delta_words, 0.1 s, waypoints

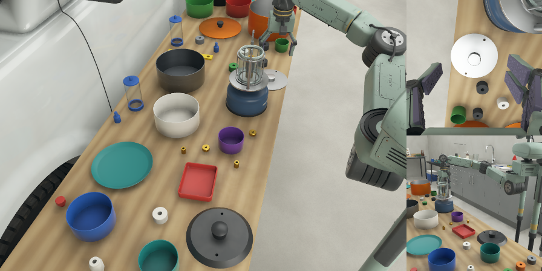R 259 693 1110, 0 100 1, -100 0 8, 94. Base. Camera 847, -1 71 70, 100 1 0

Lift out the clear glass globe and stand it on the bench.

R right 1 up 78 near 52 ccw 6 B500500500
